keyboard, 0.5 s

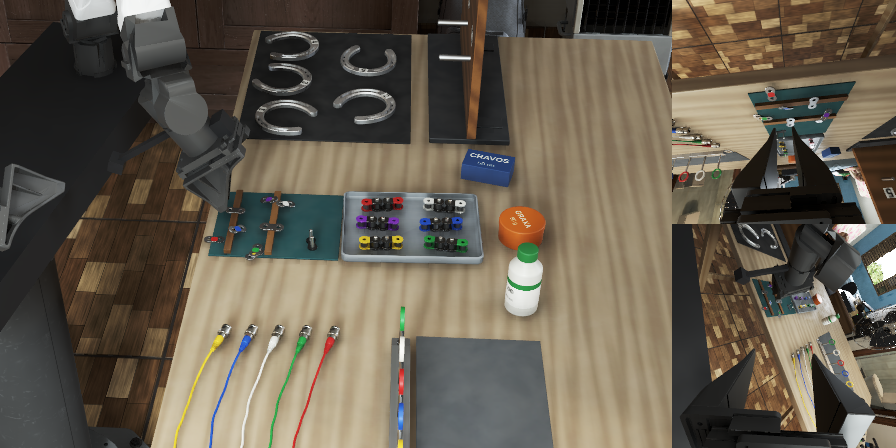R -362 809 1118, 78 52 35, 63 -61 -49, 75. L -164 939 1278, 58 82 -2, 6 -2 100, 21. Camera 1004, 0 61 79, 100 0 0

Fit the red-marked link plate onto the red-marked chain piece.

L> a19 f34 s9 k1 l3
